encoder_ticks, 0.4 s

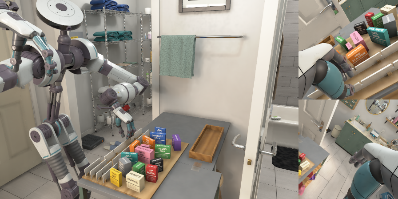R joints 3 77 65 119 90 -107 19, 405 -563 1390, 0 0 -100, 100 0 0, 119, tips 21 -14 152, 30 130 154, 6 130 155. L joints 67 39 -89 139 12 -95 85, 433 1 903, 5 -1 -100, -99 16 -5, 18, tips 21 -39 153, 34 -77 155, 10 -77 155. Torso joints 526. Base. Camera 951 -1081 1490, -31 90 -29, 95 32 -1
2084,2928,2788,3406,3073,835,2260,119,21,-14,152,30,130,154,6,130,155,2807,2489,1032,3631,2182,973,3011,18,21,-39,153,34,-77,155,10,-77,155,526,0,0,2048

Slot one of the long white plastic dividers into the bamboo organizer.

2084,2928,2788,3406,3073,835,2261,119,21,-14,152,30,130,154,6,130,155,2793,2490,1025,3617,2159,993,3013,18,21,-39,153,34,-77,154,10,-78,155,526,0,0,2048
